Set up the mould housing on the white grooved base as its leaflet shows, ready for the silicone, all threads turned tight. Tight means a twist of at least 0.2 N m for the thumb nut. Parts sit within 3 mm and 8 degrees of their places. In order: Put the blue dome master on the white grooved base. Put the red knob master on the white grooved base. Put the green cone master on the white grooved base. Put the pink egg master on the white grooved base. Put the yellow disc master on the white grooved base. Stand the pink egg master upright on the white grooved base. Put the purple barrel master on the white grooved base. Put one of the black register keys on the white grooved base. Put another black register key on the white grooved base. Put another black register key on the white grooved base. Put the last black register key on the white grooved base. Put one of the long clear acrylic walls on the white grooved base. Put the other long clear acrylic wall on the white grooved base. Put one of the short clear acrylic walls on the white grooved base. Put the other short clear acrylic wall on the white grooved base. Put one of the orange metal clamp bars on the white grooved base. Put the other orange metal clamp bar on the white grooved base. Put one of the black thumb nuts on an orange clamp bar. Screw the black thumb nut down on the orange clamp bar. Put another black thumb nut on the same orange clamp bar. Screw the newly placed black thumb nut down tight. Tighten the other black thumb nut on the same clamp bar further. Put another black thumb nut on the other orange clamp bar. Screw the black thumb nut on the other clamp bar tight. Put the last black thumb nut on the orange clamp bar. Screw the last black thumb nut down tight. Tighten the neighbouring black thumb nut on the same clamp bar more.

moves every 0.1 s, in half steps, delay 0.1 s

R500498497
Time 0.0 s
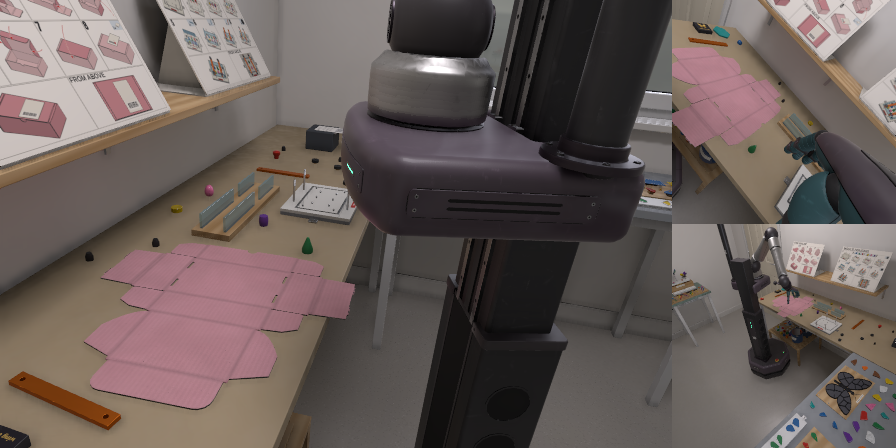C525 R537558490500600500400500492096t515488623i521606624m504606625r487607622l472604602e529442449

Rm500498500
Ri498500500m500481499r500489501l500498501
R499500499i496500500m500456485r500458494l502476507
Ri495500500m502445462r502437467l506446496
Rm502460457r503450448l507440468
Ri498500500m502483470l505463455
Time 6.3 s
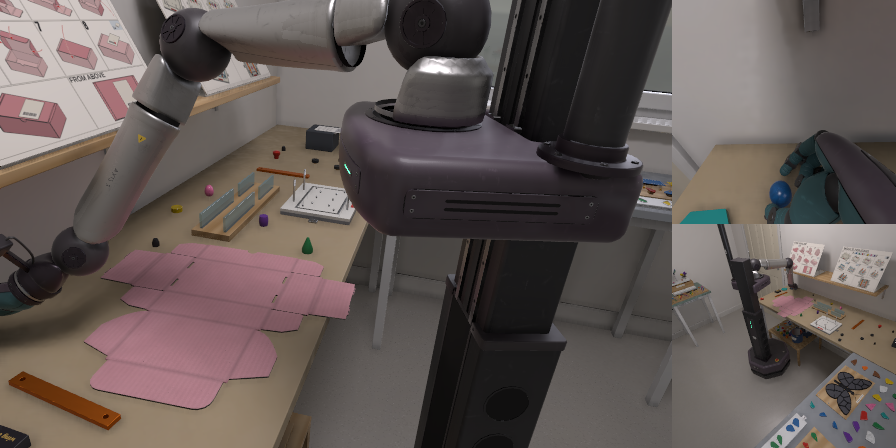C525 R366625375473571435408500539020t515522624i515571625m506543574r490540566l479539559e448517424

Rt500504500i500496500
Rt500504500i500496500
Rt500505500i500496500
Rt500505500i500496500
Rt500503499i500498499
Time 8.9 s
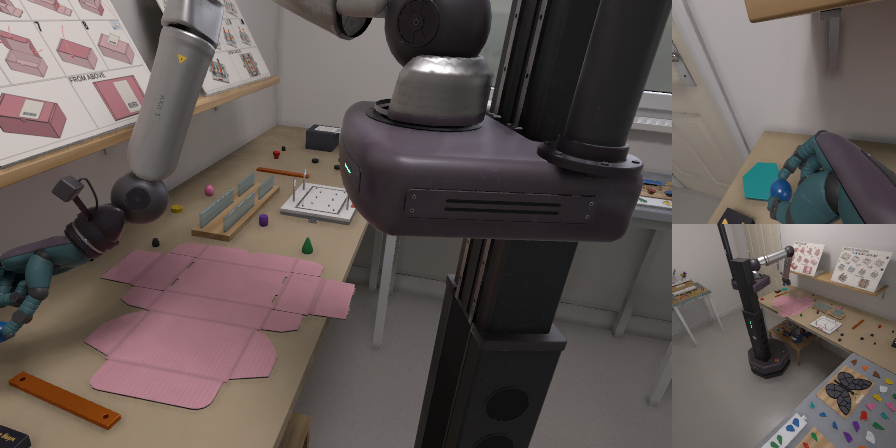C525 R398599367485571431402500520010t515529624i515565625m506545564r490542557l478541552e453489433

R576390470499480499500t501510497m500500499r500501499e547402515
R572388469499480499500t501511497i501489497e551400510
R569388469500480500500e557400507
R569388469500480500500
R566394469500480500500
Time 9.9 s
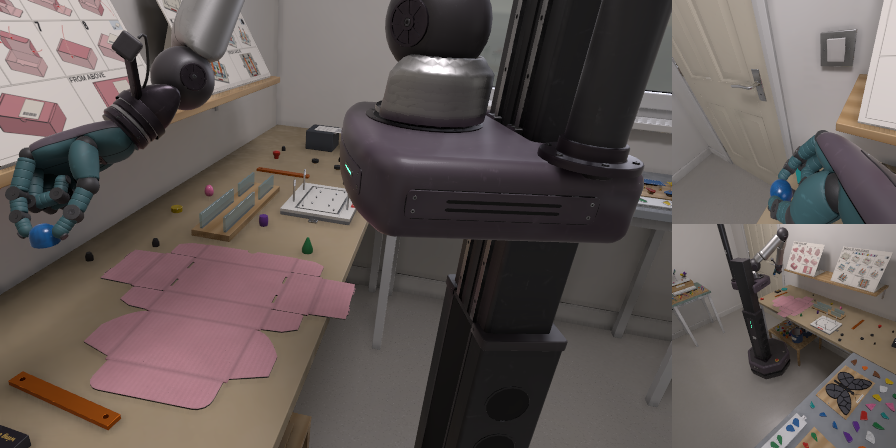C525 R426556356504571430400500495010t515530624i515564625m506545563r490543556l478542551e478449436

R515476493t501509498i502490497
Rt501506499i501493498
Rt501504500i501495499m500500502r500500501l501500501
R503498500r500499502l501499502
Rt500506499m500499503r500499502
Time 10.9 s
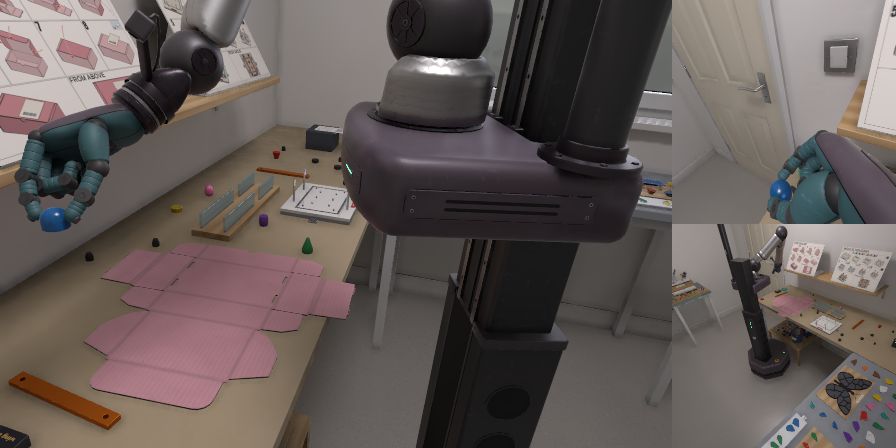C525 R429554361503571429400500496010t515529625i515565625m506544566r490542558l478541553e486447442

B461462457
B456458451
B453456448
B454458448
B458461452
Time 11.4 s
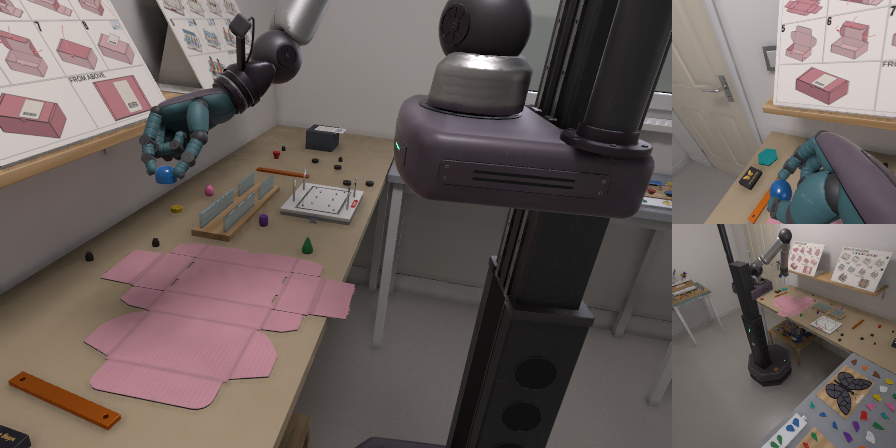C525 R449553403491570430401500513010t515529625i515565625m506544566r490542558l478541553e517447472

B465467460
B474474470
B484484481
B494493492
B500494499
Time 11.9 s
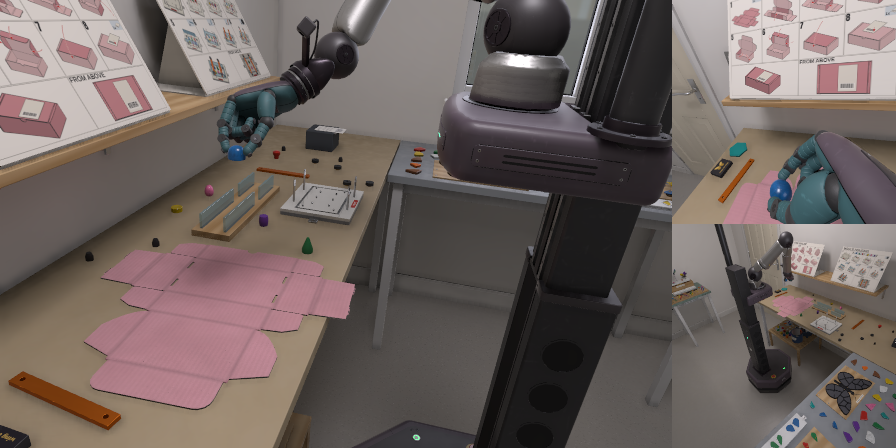C525 R462553425484570431403500522010t515529625i515565625m506544566r490542558l478541553e536447486

B502487501
B501477501
B499467501
B499458500
B499450500
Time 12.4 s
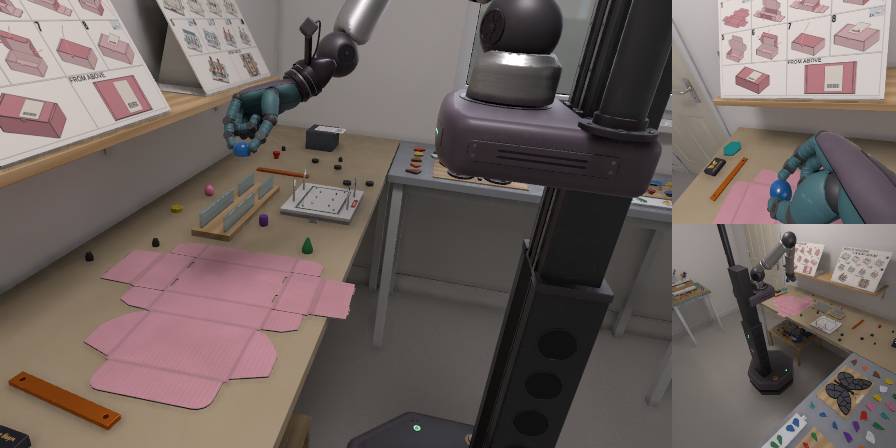C525 R464553434484571431402500522010t515529625i515565625m506544566r490542558l478541553e538447494

Rt501505499m500500501r500500501l500500501 B500444500
B500439501
B500434501
B500430501
B500428500
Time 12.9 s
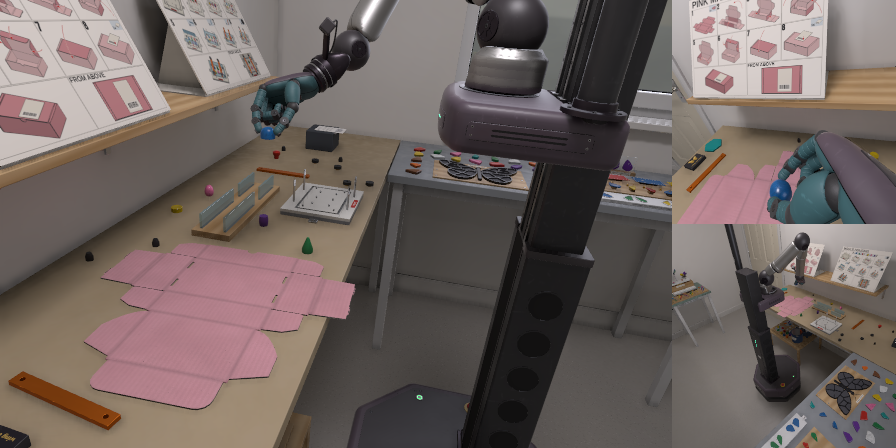C525 R471553467484571431402500522010t515529625i515565625m506544567r490542559l478541554e546447530

B500427500
B500426500
B500427501
B500429501
B500433501
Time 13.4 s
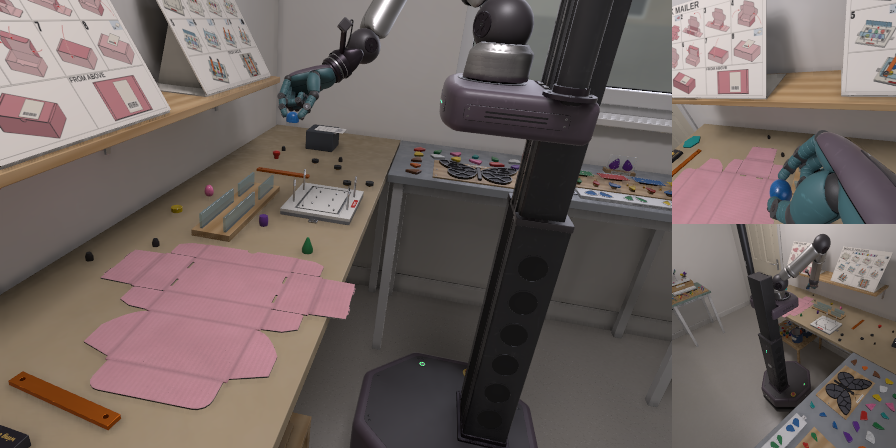C525 R479553501485570431402500522010t515529625i515565625m506544567r490542559l478541554e553447560

B500437500
B500443500
B500449500
B500456501
B500464501
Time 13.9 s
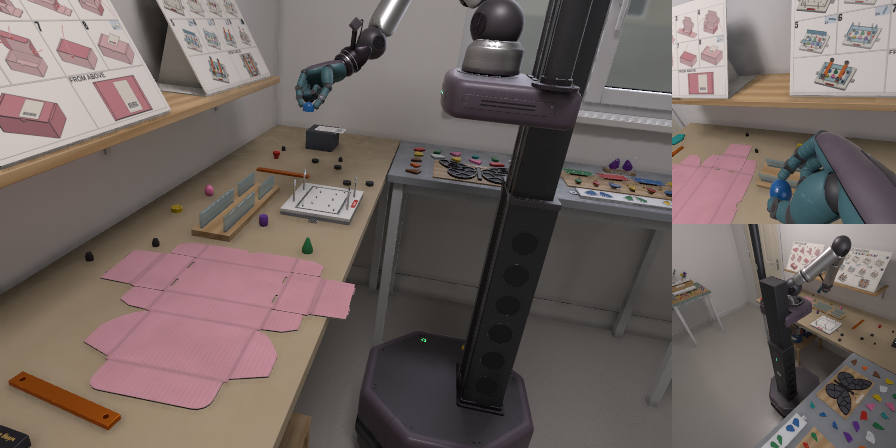C525 R485553530485570431402500522010t515529625i515565625m506544567r490542559l478541554e560447590

B500473500
B500482500
B500491500
hold
hold
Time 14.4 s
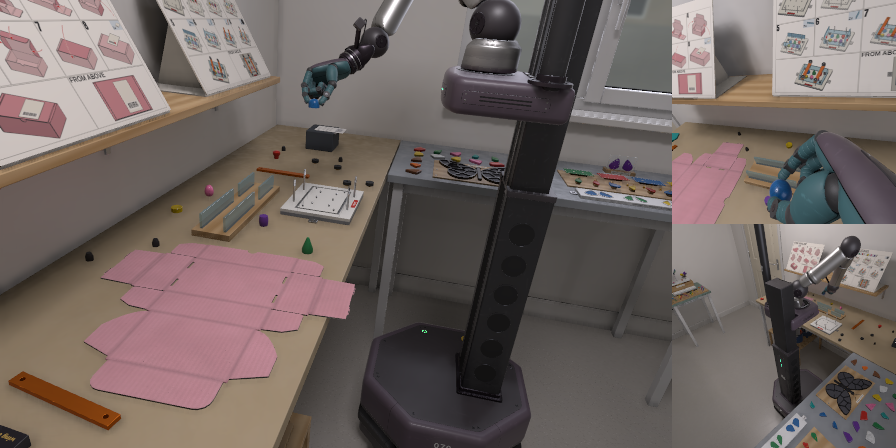C525 R488553540485570431402500521010t515529625i515565625m506544567r490542559l478541554e562447603

hold
hold
hold
R503502499
R503512499e500512500
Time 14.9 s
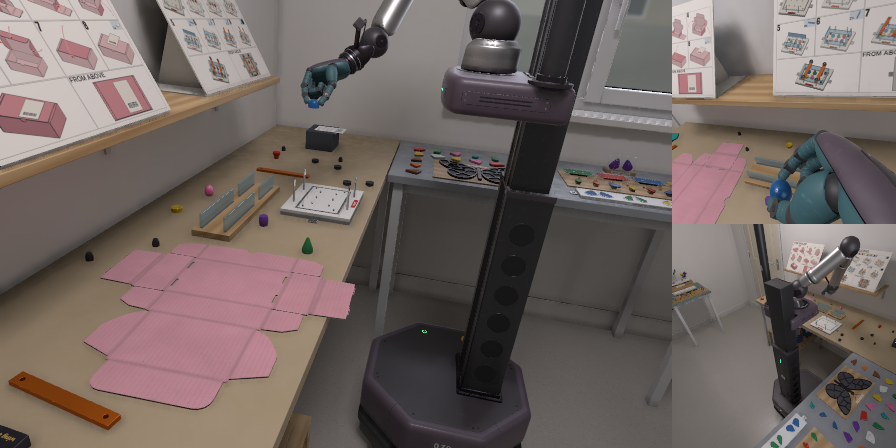C525 R488553540485570431402500522010t515529625i515565625m506544567r490542559l478541554e562447603

R503524499e500526500
R503540499e500542500
R503552499e497552501
R503564499e490560502
R501562498e493560501
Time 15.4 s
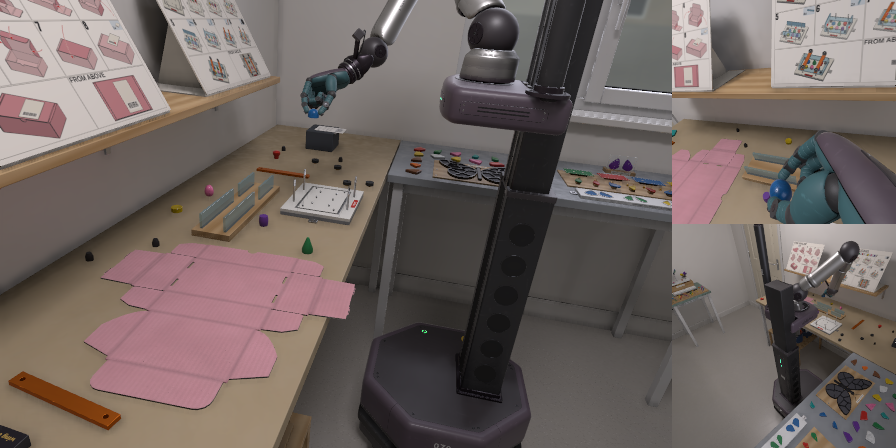C525 R488562540485571431402500521010t515529625i515565625m506544567r490542559l478541554e561455603

R501560498e496558500
R503556499e500556500
R503554499e500554500
R502550501e503552499
R502550501e503552499
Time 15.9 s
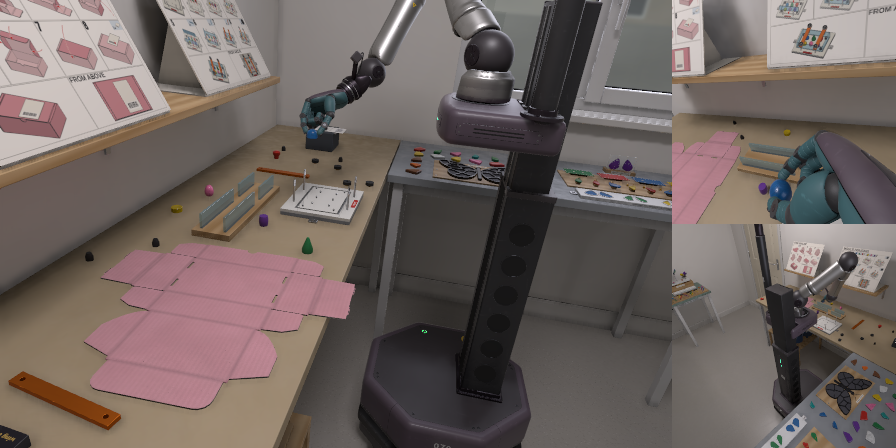C525 R488574540485570431402500521010t515529625i515565625m506544567r490542559l478541554e561467603

R502552501e500554500
R503554499e498554499
R503554499e500554500
R503554499e500556500
R503552499e503554499
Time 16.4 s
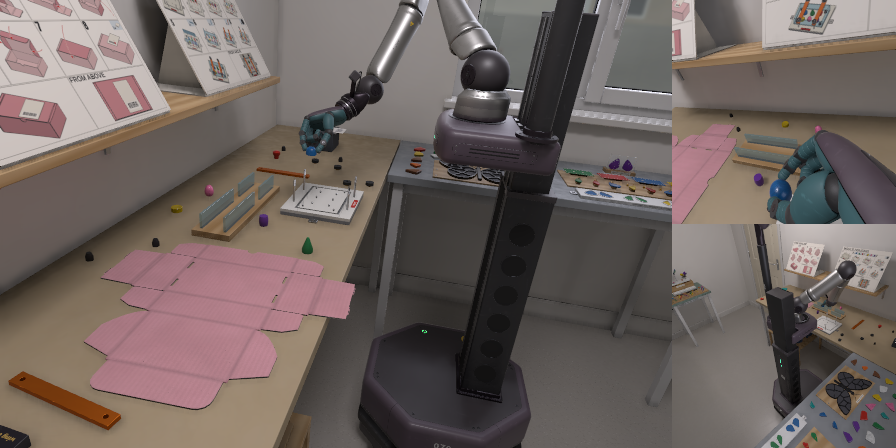C525 R488585540485570431402500521010t515529625i515565625m506544567r490542559l478541554e561476603

R503552499e502554501
R503552499e500554500
R503552499e500552500
R502546501e505550498
R503536499e513544497
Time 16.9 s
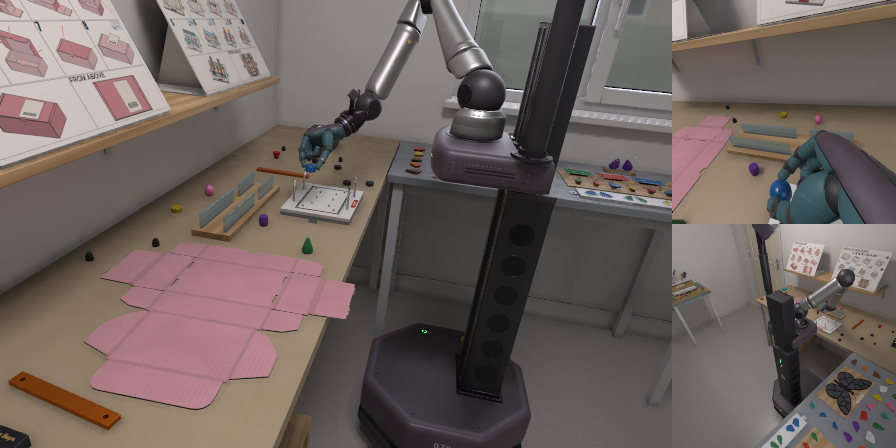C525 R488597540485570431402500521010t515529625i515565625m506544567r490542559l478541554e561490603

R501522498e510528498
R501510498
hold
hold
hold
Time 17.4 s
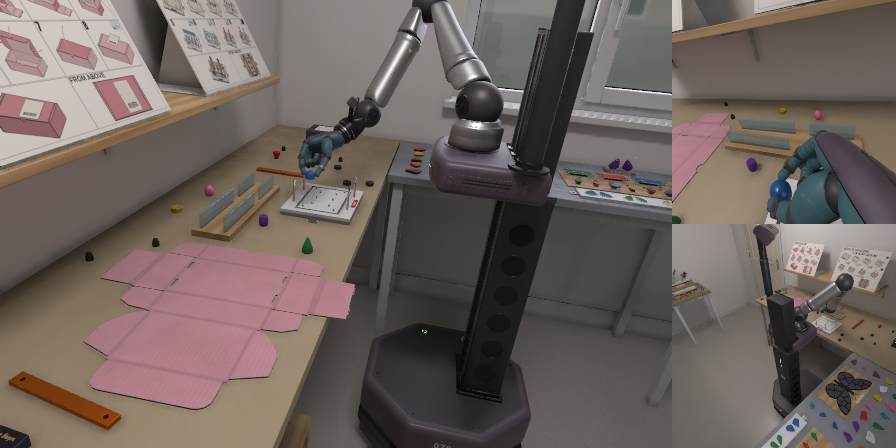C525 R488600540485570431402500522010t515529625i515565625m506544567r490542559l478541554e562493603

hold
R505512507t502505499i500495499
R510526516
R513548527
R514562530
R514570525e478560534
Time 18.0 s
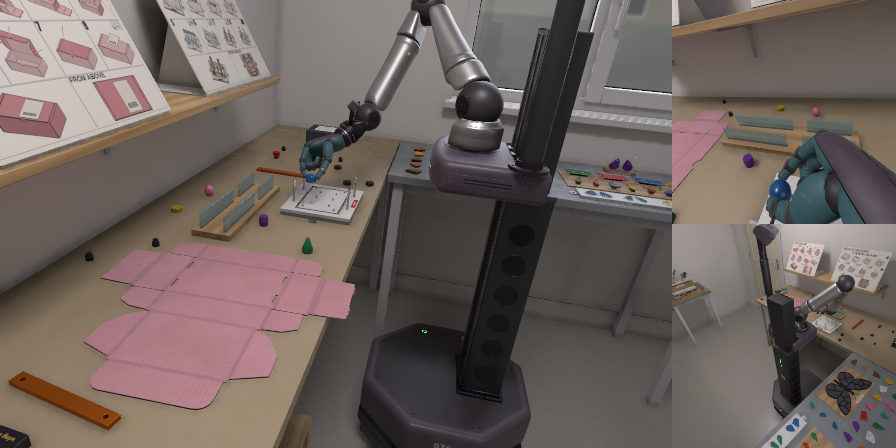C525 R488603542485571431402500521010t517529625i515565625m506544567r490542559l478541554e562496605

R511570517e474558529
R506558510t500505499e474550520
R503544504e476536512
R502524501e486522506
Re491510500
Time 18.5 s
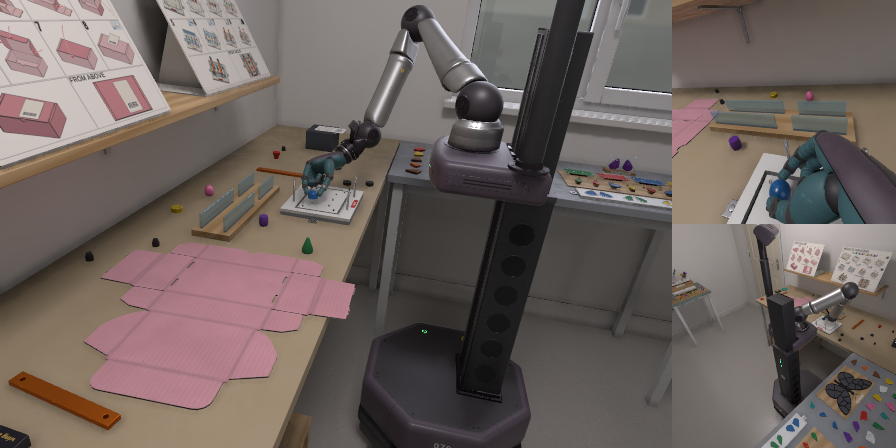C525 R490617546485570431402500521010t516529625i515565625m506544567r490542559l478541554e556508611

hold
Rt499505499
hold
R501500498
R501502498503502499500
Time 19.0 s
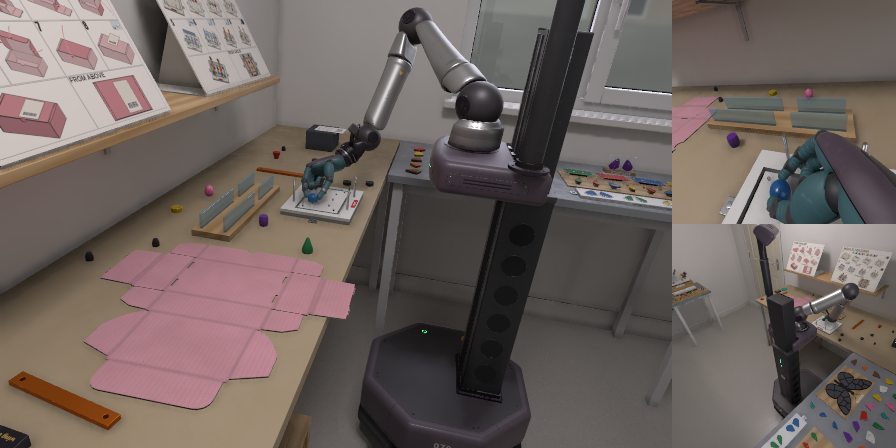C525 R490618546485570431402500522010t515529625i515565626m506544567r490542559l478541554e556508611

R499504497504502500500
R499506497504500500500e489500494
R498508499e493508501
R500512500e494512503
R500512500e492512503
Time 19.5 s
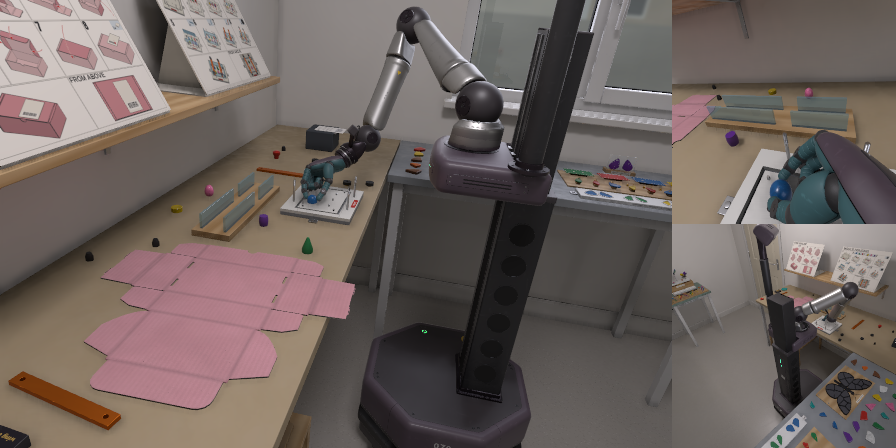C525 R490619545485572432402500522010t515529625i515565625m506544567r490542559l478541554e554509610

R501512498t499506498i501494498e492512503
R501508498t499505499i501495499e495508502
Rt499507498i501495499e498506504
Rt499508498i501493498m500501499r500500499l501500499
Rt499509498i501492498m500501498r500500498
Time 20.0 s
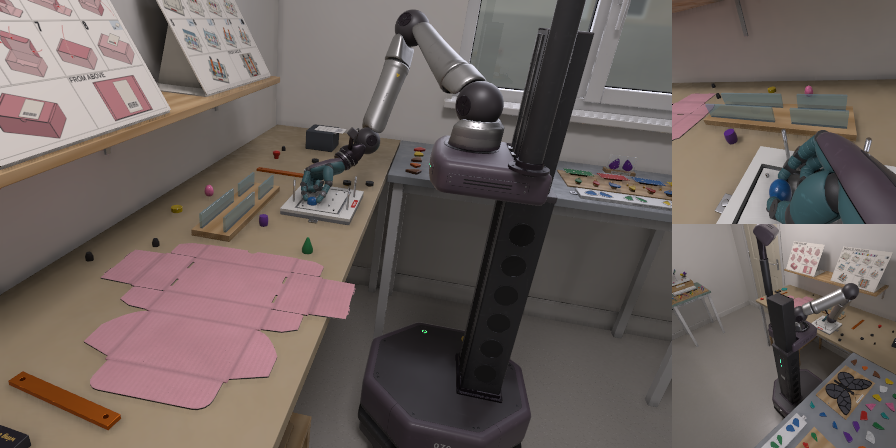C525 R490621546484572432402499522010t516529625i516564625m506544567r490542559l478541554e553510611

Rt499510497i501491497m500501498l500501498
Rt499512497i501490497m500501498r500501498
hold
Rm500500499l500500499
R503500499m500500499r500500499
R503496499
R501490498
R501484498
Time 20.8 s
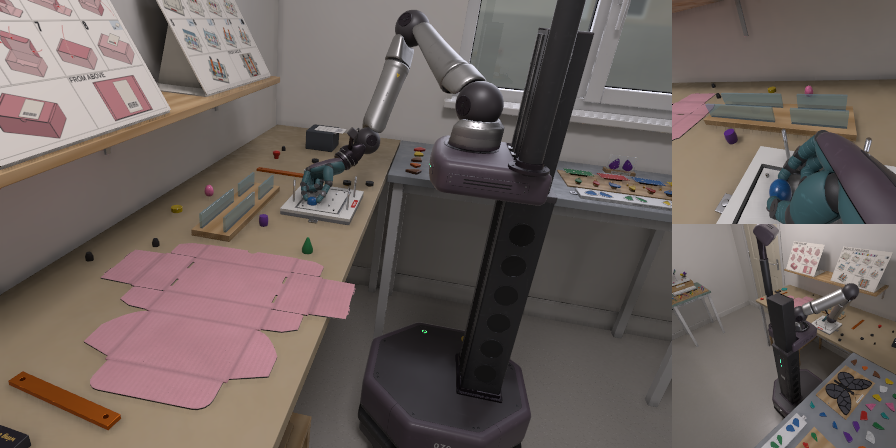C525 R490621545485572432402500522011t516529624i515564625m506545563r490543556l478541551e553510610

R501480498t500510498i502491498
R502482501t500506498i501495499
Rt500505499i501496499m500499502r500500501l501500501
R502494501i500495499m500499503r500499502l501499502
hold
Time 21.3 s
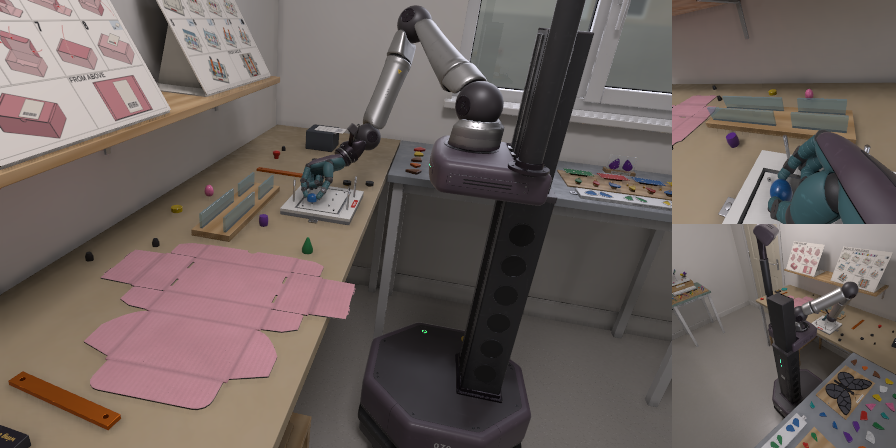C525 R490618545485572432402500522011t514529624i516565625m506545563r490543556l478541551e555507609

Rm500500502r500500502
hold
hold
R501504498
R502508496
R502512496
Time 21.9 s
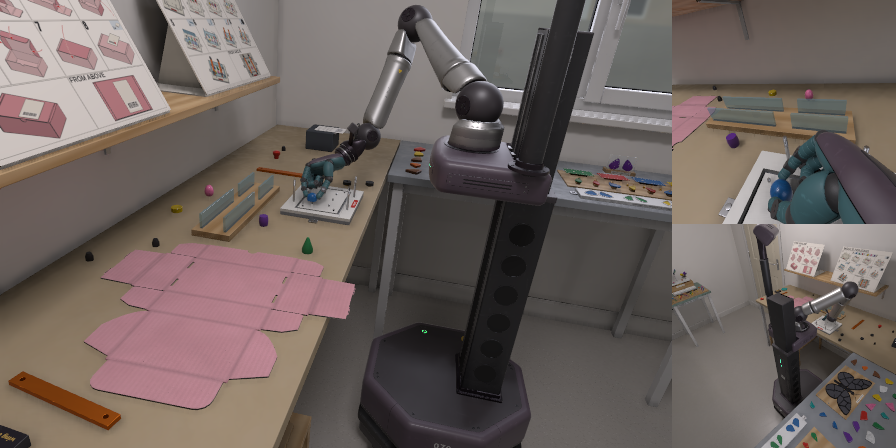C525 R490618545485572432402500522011t514529624i515565625m507544566r490542559l479540553e554507609

R501512498
R501514498
R503512499
R503512499t500506498i501494498l500500501
Rt501505499i501495499
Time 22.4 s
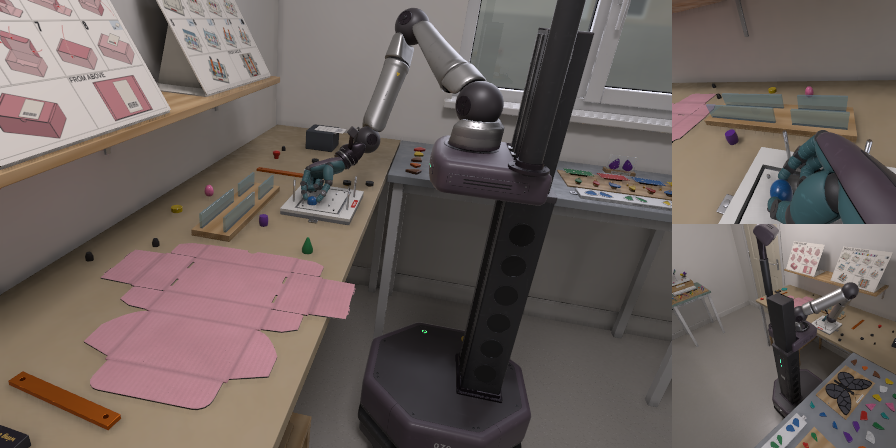C525 R490620545485572432402500522011t515529625i515565625m507544566r490542559l479540553e553509610

R501506498t501507499i501494499
R501504498t500508498i501493498m500500499r499500499l500500499
Rt499509498i501492498m500500498r499500498l500501498
Rt499510497i501491497
Rt499511497i501490497m500501498r500501498
Rt499512497
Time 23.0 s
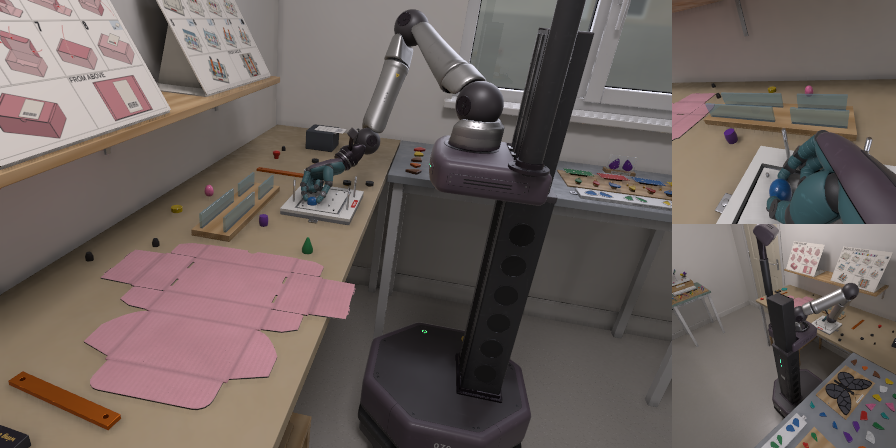C525 R490621545484572432402499522011t516529624i516564625m507545564r490543557l478541552e553510610

Rt499506499i500495499
Rt500500501i500500501m500499501r500499501
R501502498t500498500i500502500
Rt500496500i500504500
Rt499489499i500511499m500500502r500500502l500499501
Rt499484499i500516500m500500506r500499504l500500503
Rt500489499i500511500m500499507l500499504
Rt500495500m500500506r500500504l500499502
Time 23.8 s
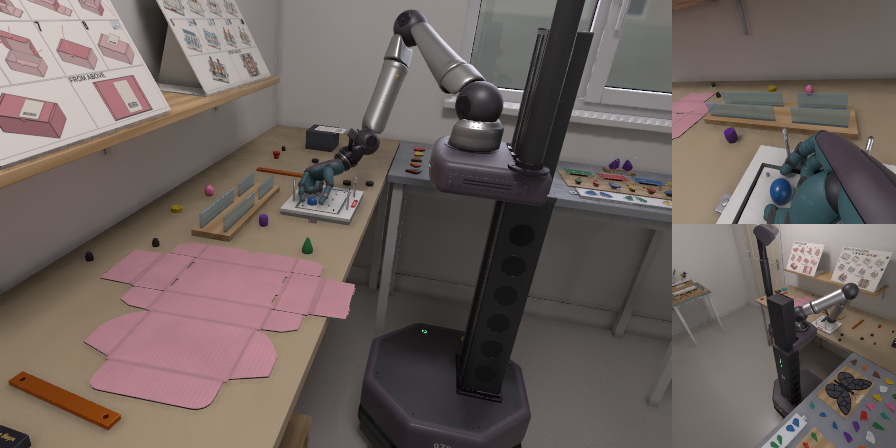C525 R490621545485572432402500522028t515517624i516576625m507544567r490542560l478541553e552510610

Rm500500504l501498503
Rr500500502l501499503
Rr500500502l501500504
Rl500500502
R503488499r500499501
R503472499r500499501e516476495
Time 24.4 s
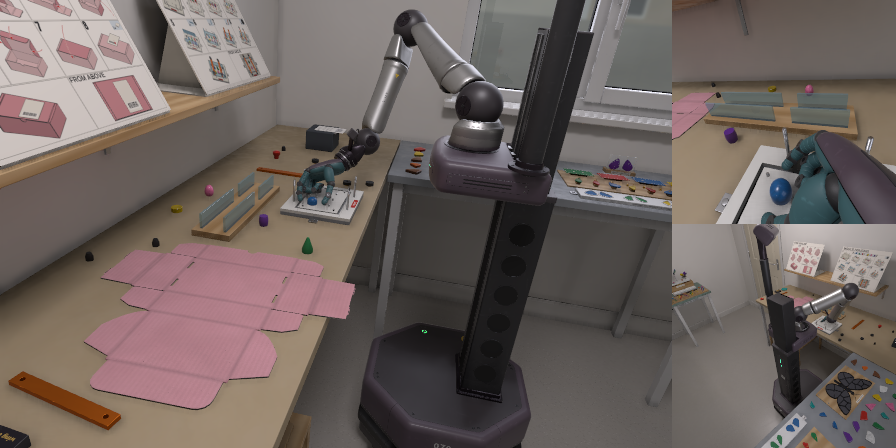C525 R490621545485572432402500522035t515512624i516580625m507544574r490541565l478539559e552510610

R500448504e536456492
R498424512e560442493
R496414529e585446501
R491418552e608470522
R487430572e604484525
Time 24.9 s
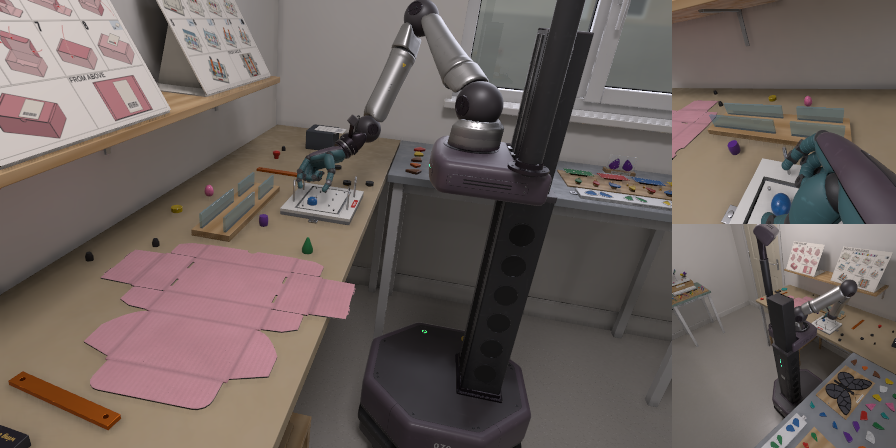C525 R489610547485572432402500522035t515512624i516580625m507544574r490540566l478539559e561501609

R480446600e571474503
R479462620e529462479
R478480630e493462469
R479490633501500498500e477474475
R478496635508500497500e471482478
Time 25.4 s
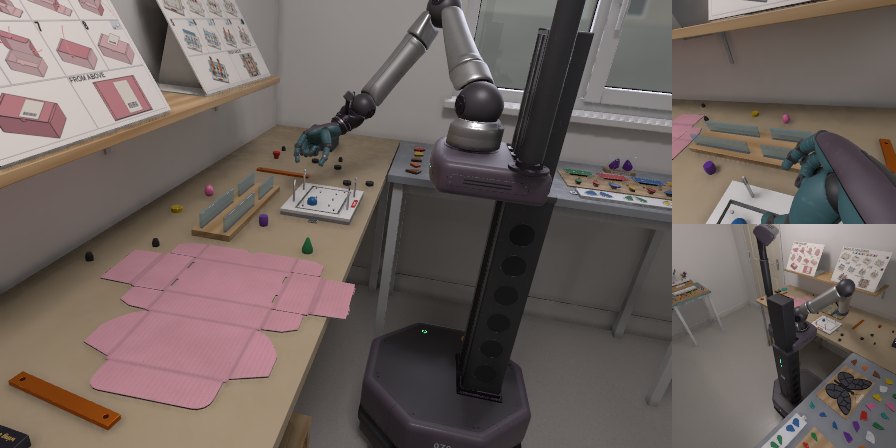C525 R485600567484572433402499522035t515512624i516580625m507544574r490540566l478539559e573495608

R478498635516500495500
R477496632525500495500
R475494631531500493500
R475494631535500493500
R474496633536500492500
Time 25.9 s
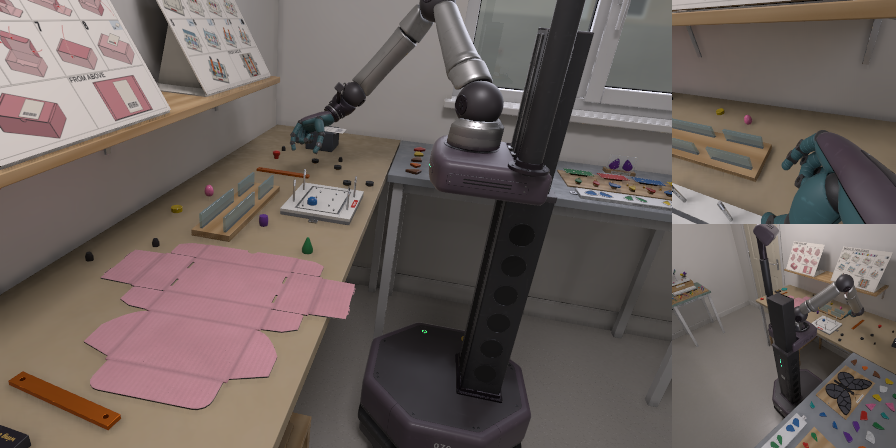C525 R479599599487581443402500522035t515512624i516580625m507544574r490540566l478539559e566492603

R470498631536502492500
R469502630536502492500
R462508626536500492500
R456516624536500492500
R448528617535500493500
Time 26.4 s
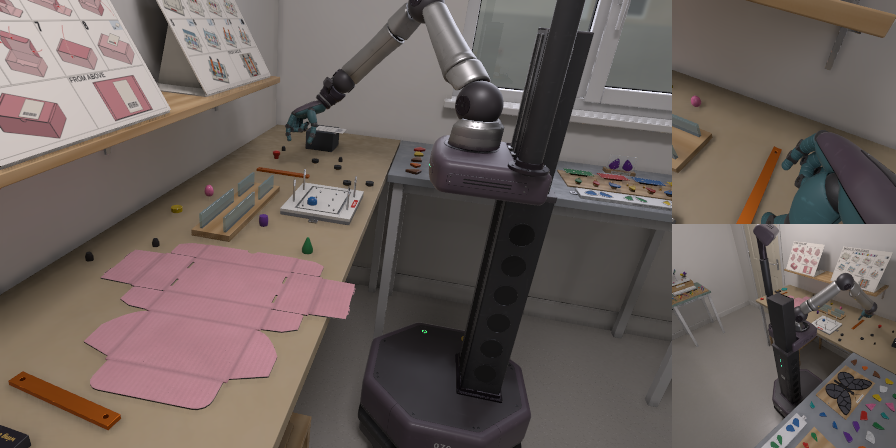C525 R473600627492594465402500522035t515512624i516580625m507544574r490540566l478539559e556496602

R441538609535502493500
R434548597535500493500
R429552585533500492500
R435552570531500493500
R443546558525502495500
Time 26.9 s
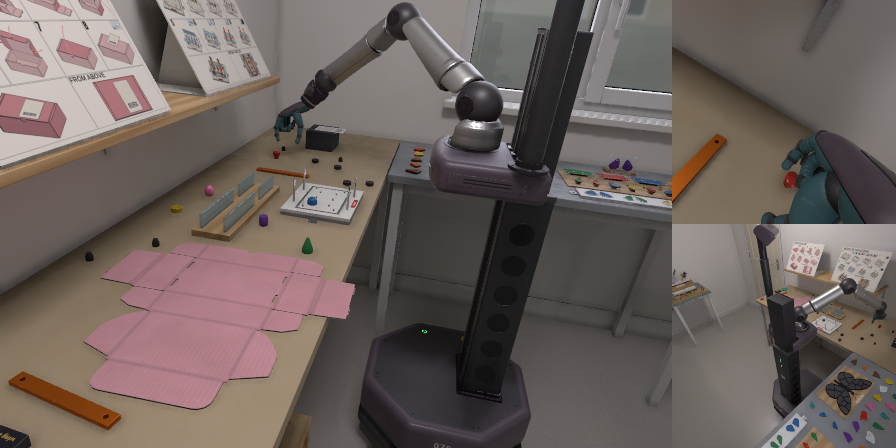C525 R461608648498599486402501522035t515512624i516580625m507544574r490540566l478539559e544508603

R456536542519502498500
R468526531514500498500
R482516518
hold
hold
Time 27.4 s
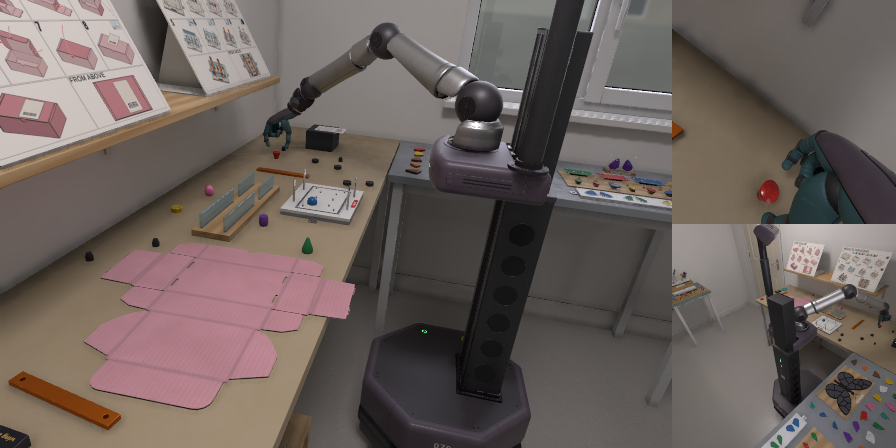C525 R452616658501600500402501522035t515512624i516580625m507544574r490540566l478539559e535521603

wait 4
R502498496
hold
hold
hold
R501506498t500505500i500495500
R501516498
